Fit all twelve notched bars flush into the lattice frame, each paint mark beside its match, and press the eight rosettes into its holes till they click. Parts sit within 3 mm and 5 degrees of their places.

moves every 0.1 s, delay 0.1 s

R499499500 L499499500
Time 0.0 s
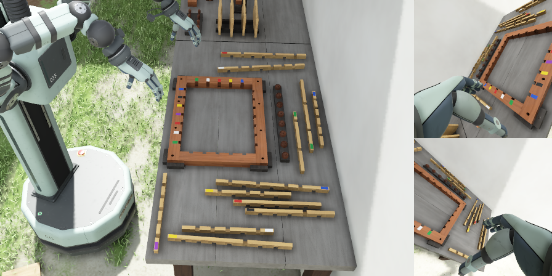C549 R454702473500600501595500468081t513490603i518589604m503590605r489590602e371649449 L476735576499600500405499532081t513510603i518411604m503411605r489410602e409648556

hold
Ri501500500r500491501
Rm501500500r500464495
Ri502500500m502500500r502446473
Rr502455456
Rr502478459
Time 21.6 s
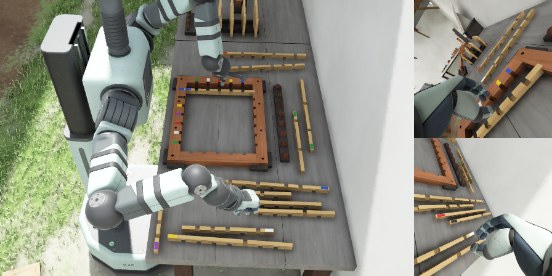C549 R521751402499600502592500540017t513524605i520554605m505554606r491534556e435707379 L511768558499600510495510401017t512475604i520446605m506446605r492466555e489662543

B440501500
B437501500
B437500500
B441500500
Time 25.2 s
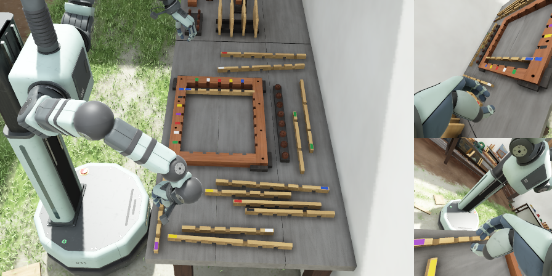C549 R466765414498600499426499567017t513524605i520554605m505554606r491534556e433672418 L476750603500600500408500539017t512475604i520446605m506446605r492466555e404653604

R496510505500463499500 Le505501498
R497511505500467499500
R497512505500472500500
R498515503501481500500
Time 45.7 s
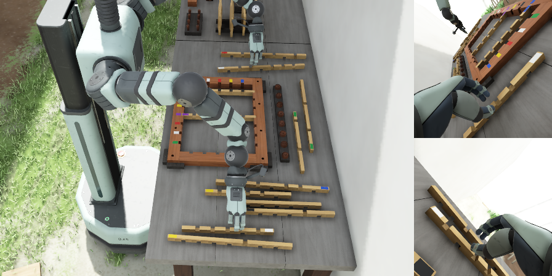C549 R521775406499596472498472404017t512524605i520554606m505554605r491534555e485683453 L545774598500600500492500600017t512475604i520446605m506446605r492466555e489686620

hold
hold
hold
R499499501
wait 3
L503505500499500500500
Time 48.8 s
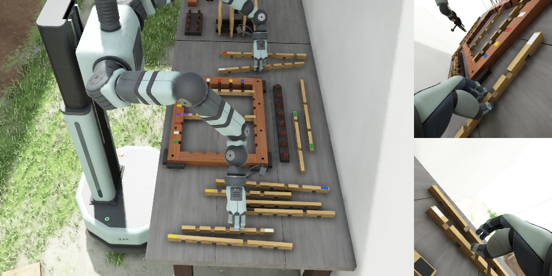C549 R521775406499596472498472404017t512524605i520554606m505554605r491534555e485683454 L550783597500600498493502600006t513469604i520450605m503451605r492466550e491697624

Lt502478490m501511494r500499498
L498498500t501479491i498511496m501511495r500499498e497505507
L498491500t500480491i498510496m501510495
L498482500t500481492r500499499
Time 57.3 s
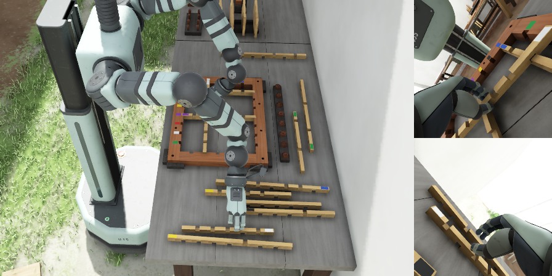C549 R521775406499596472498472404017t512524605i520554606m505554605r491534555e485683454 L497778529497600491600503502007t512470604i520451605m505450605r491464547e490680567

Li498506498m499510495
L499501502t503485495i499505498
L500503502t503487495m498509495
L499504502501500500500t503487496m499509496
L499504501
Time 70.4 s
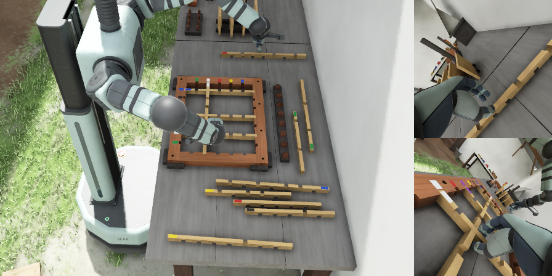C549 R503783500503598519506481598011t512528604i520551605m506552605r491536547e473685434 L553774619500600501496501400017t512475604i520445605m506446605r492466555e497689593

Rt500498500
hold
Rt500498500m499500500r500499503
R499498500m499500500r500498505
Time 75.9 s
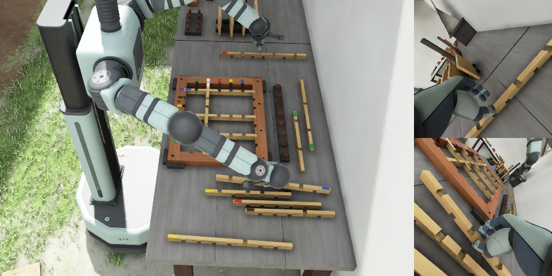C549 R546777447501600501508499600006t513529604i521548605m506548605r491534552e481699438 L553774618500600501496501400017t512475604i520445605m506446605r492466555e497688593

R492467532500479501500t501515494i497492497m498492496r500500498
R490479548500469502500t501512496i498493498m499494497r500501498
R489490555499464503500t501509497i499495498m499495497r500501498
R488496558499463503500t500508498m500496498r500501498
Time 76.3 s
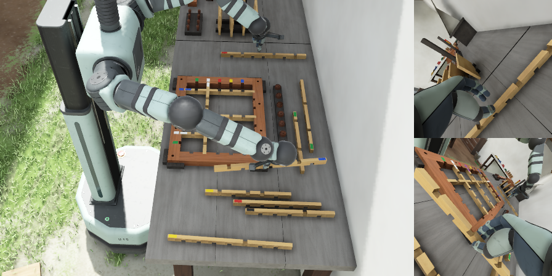C549 R543765461498600500475499597007t513529604i520548606m505548605r491535549e486692448 L553774618500600501496501400017t512475604i520445605m506446605r492466555e497689593

R488498558499463503500r500501498
R488497557498462502500t501511497m500495498e519501549
R488498557498462502500t502515495i499494498m500494497e516501553
R487497557498463502500e512503553
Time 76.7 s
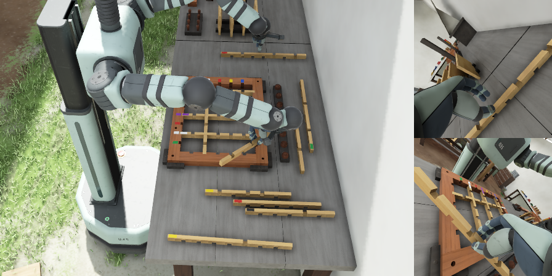C549 R539765482496600497433499574008t512528604i520548605m505548605r491536547e492691462 L553774619500600501496501400017t512475604i520445605m506446605r492466555e497688593

R487498557498464502500t502515495i499493498m499493497
R489498551498466501500
R490499544498471501500
R492498534498477500500t501513495
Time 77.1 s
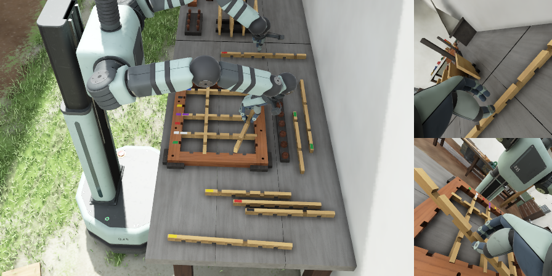C549 R534764505496600491405499530007t513529604i520548606m505549605r491536547e495692485 L553774619500600501496501400017t512475604i520445605m506446605r492466555e497688593

R493498524499483500500t501512496m500494497
R495499514500490500500t501511497i499494498m500494498
R497500505
hold
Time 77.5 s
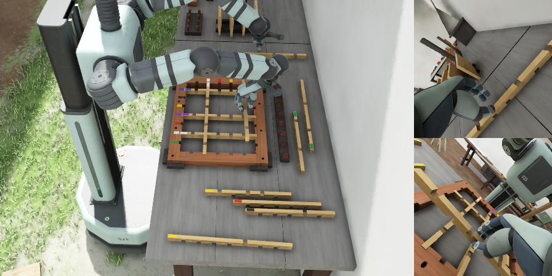C549 R532764516499599489400499504007t513528604i520548606m505549605r491536547e494694496 L553774619500600501496501400017t512475604i520445605m506446605r492466555e497688593

Rt501510497i499495498m500495498
Rt501508498i499496499m500496498
Rt501506498i499497499m500497498
Rt501505498r500499501
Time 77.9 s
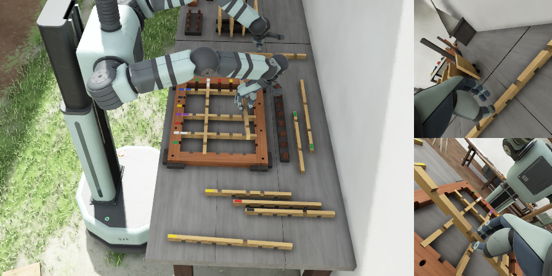C549 R532764517499599489400499504008t513528605i520548606m505549606r491536547e494694496 L553774619500600501496501400017t512475604i520445605m506446605r492466555e497688593

Rt501504499i499498499m500498499r500499502
Rt501507498i500497499r500499503
Rt501511497i499496499m500496499r500500502
Rt502515495i499493498m499494497r500501500
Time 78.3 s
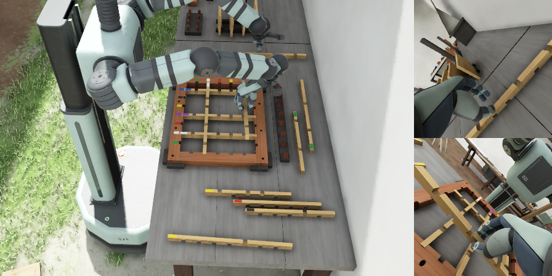C549 R532764517499599489400499504009t513527604i520548605m505549605r491535549e494694496 L553774619500600501496501400017t512475604i520445605m506446605r492466555e497688593

R498499498r500501498
Rt501512496
Rt501511497m500494498
Rt501510497i499494498r500500499
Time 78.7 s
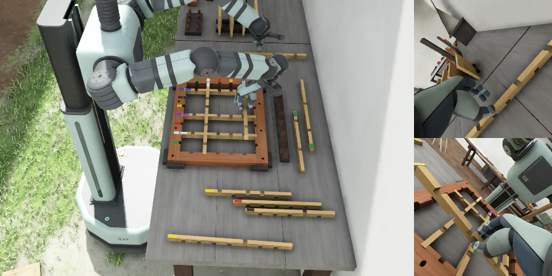C549 R532764516499599489400499504007t513528604i520548606m505548605r491536548e494694496 L553774619500600501496501400017t512475604i520445605m506446605r492466555e497688593

Rm500495498
R498500499500499500500t501508497i499496498m500496498
R499501501501497504500t501507498m500497498
R500501502501496509500t501506499i499497499m500497499r500500501
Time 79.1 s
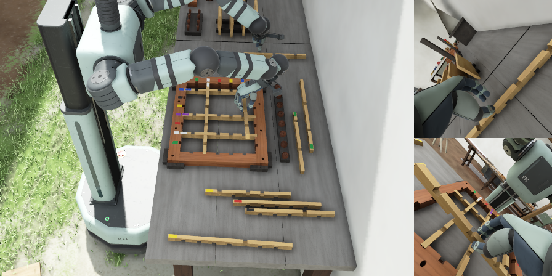C549 R532764516499599489400499503008t513528604i520548606m505548606r491536547e494694496 L553774619500600501496501400017t512475604i520445605m506446605r492466555e497688593

R500503501501497507500t501509498i499496499m500496498r500499502
R498506500500498503500t502513496i499494498m500494497
R497509499t501512496r500500499
R497511499t501510497i499495498m499496498
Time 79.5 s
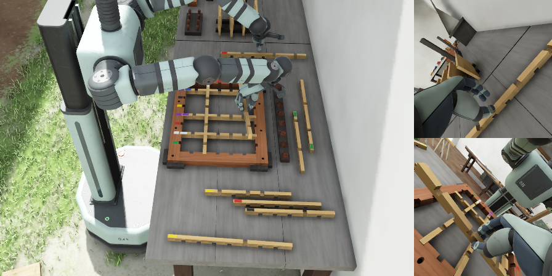C549 R532766517491599489400490499008t513528605i520548606m506548605r491535549e495704498 L554774619499600501496501400017t512475604i520445605m506446605r492466555e497688593

R498508499t501508498i499496499r500501499
R498504499500501500500t501507498m499497499
R498501499500502499500r500500501
R498500499500503499500
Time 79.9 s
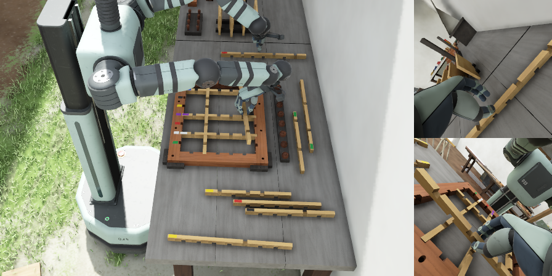C549 R532769517490599489400490499008t513528605i520548606m505548605r491536548e495707498 L553774619500600501496501400017t512475604i520445605m506446605r492466555e497688593

R498500499500504500500t500507498r500499501
R498500499501504500500t500506498i500497499m500497499r500499501
R498500498501503500500r500499502
R498499499500503500500t501505499
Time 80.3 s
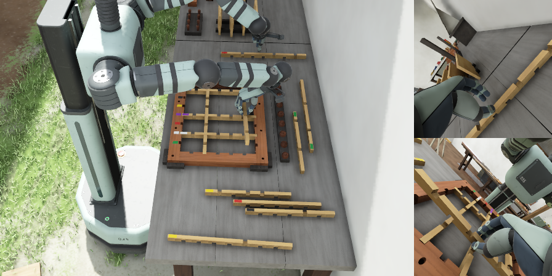C549 R532770517490599490401490504008t513527605i520548606m505549606r491535549e495707497 L553774619500600501496501400017t512475604i520445605m506446605r492466555e497688593

R497500499500503500500t501506499
R497500499500503500500t501508498i499496499
R498499499500503500500t501508498r500500499
R498499500500503500500t501506498i499497499
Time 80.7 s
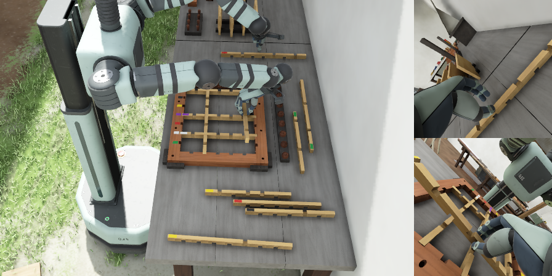C549 R532770517489599490401490508009t513527605i520548606m505549606r491535550e496707496 L553774619500600501496501400017t512475604i520445605m506446605r492466555e497688593

Rt501505499r500500501
R497500499t501504499i500498499m500497499
Rt501504499m500498499r500500502
Rt501504499r500500502
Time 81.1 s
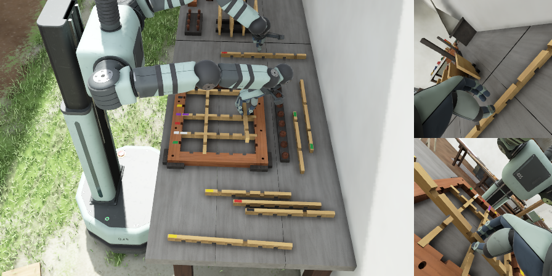C549 R532770517489599491401490511009t512527605i520548606m505549606r491535551e496707496 L553774619500600501496501400017t512475604i520445605m506446605r492466555e497688593

hold
Rm500497499
R498499499500500499500t501506498
R496503498502498497500
R494507498505496495500m500497498r500500499
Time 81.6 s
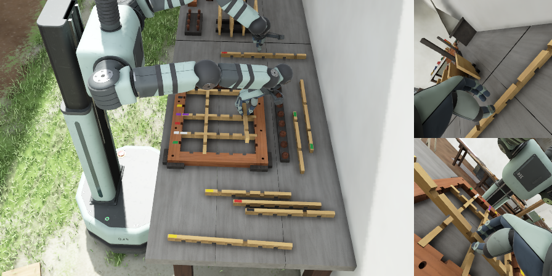C549 R532770517490599491401491510009t513527605i520548606m505549606r491535552e496707496 L553774619500600501496501400017t512475604i520445605m506446605r492466555e497688593

R494511497508495496500t502508498i499496499m500496498
R496513496509496498500t502510497i499495498m500495497r500500498
R497513497508498499500t502513496i498494498m499494497r500500498
R498509498507500499500r500500498
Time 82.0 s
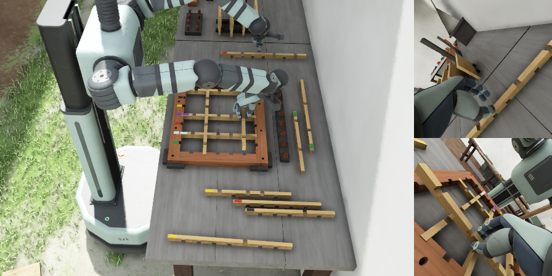C549 R531776517495600503400495504008t514528604i520548606m506548605r491535550e496704492 L553774619500600501496501400017t512475604i520445605m506446605r492466555e497688593

R498505499505500499500t501513496i498493498r500501498
R498503499t501514495m500494497r500501498
R498502499501500500500r500501498
R500501499501500500500t502513496r500501498
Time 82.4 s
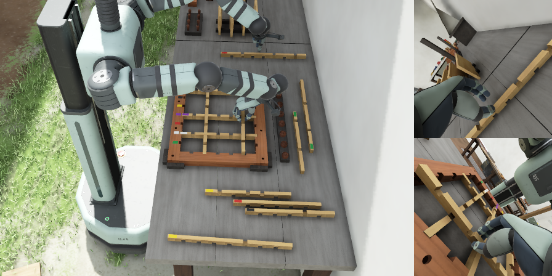C549 R531778516495600507400495503007t513528604i520548606m505548605r491536548e496704491 L553774619500600501496501400017t512475604i520445605m506446605r492466555e497688593

R500500499501499500500
R500500499t501511497m499494498
R500500499501498500500i499494498m499495498
R501500499t501510497i499495498
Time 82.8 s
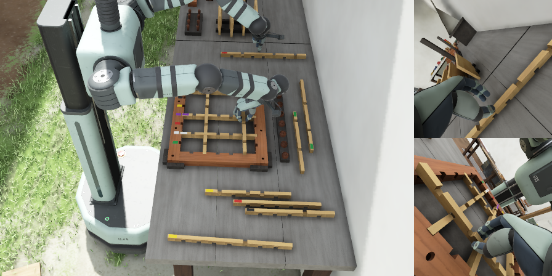C549 R532779516495600508400495502008t513528604i520548606m505548605r491536547e496706491 L553774619500600501496501400017t512475604i520445605m506446605r492466555e497688593

R501500500t501508497m500496498
R501501500500499500500t501506498i500495498r500500501
R497501499500500500500i500496499r500499501
R494500499499502499500t501510497i499495498
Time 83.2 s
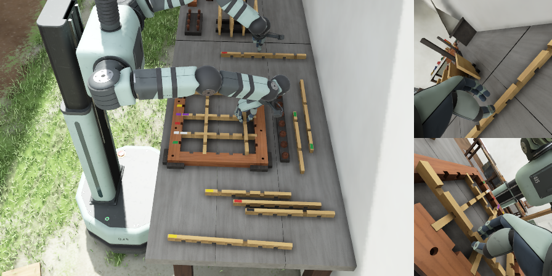C549 R533779517494599508400494500008t513528604i520548606m505548605r491536547e496708491 L553774619500600501496501400017t512475604i520445605m506446605r492466555e497688593

R494500498t501514496i498493498m500494498
R496500499500501500500
Rt502515495m499494497r500501499
Rt501513496m499494497
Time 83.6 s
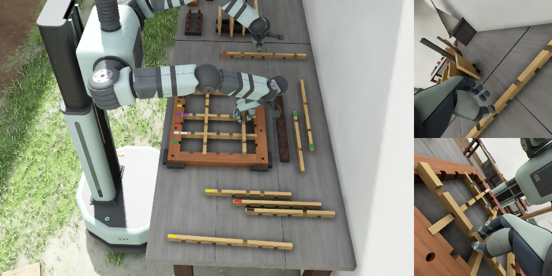C549 R532779516495600508400495503007t513528604i519548606m506548606r491536548e496706490 L553774619500600501496501400017t512475604i520445605m506446605r492466555e497688593

R498499499t501509497i500495498m499495498
Rt501507498i500496498m500496498
Rt501506499i500497499m500497499r500499501
R498501499t501506499r500499502
R498504498499500500500t501508498i499496499
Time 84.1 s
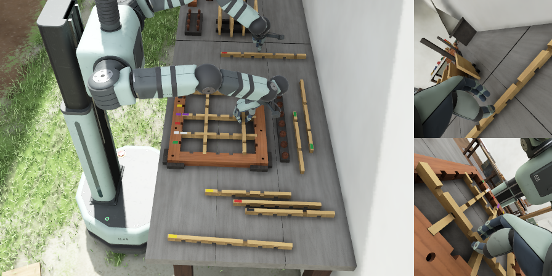C549 R532779516495600508400495503008t513527605i520548606m505548606r491536547e496706490 L553774619500600501496501400017t512475604i520445605m506446605r492466555e497688593

R498505499t501507498i499497499
R498504499t501505498m500498499r500500501
R498504499t501504499r500499502
R498504499i500498499
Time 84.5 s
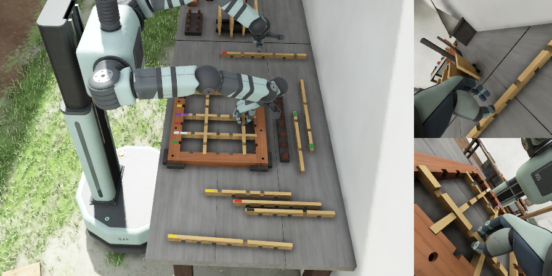C549 R531781516495600507400495503008t513527605i520548606m505548606r491535549e496708491 L553774619500600501496501400017t512475604i520445605m506446605r492466555e497688593

Rt501507498i500497499r500499502
Rt501509498i500496499m500497499r500500501
Rt501510497m500496498r500501499
Rt501510497i499495498r500500498
Rt501509497r500500498
Rt501508498i499496499r500501498
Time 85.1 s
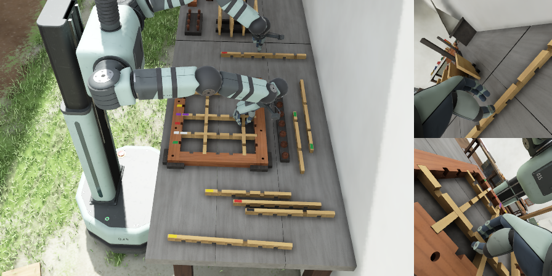C549 R532782516495600507400495503008t513528604i520548606m506548605r491535550e496709491 L553774619500600501496501400017t512475604i520445605m506446605r492466555e497688593

R498500499t501506498i499497499m500498499r500501499
Rt500502500i500499500m500499500r500500501
Rt500499500i500501500m500501500
hold
Ri500501500m500501500
Rt500499500i500501500m500501500
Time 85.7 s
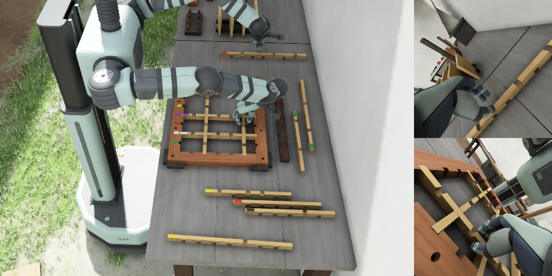C549 R532782516495600507400495503011t513526605i520549606m506549605r491535550e496709491 L553774619500600501496501400017t512475604i520445605m506446605r492466555e497688593

Rt500497500i500503500m500503500
Rt500496500i500504500m500504500
Rt500497500i500504500m500504500r500500501
Rt501500500i500503500r500499503
R498498499t500502500r500499504
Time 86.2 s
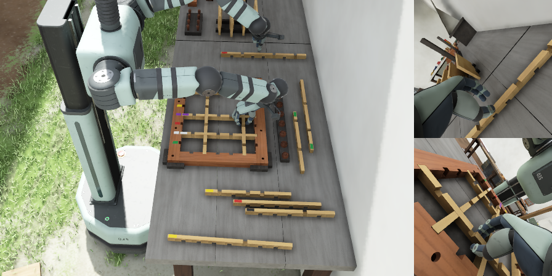C549 R531782516495600507400495503018t513523605i520553606m506553605r491535550e496709491 L553774619500600501496501400017t512475604i520445605m506446605r492466555e497688593

R498491499r500499504
R498482498
R497473491500504500500r500500502
R496470481499511499500
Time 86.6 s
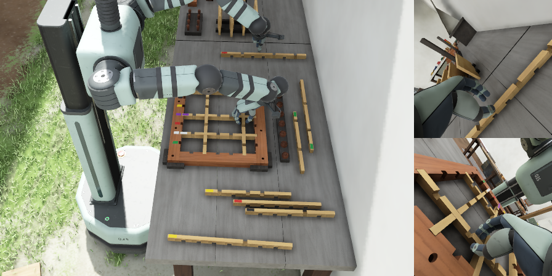C549 R532779516495600507400495503017t513524605i520554606m506554605r492534554e496706490 L553774619500600501496501400017t512475604i520445605m506446605r492466555e497688593

R495477464499521499500
R494488448499529499500 L498499499
R493496440499534499500
R493499439498536500500
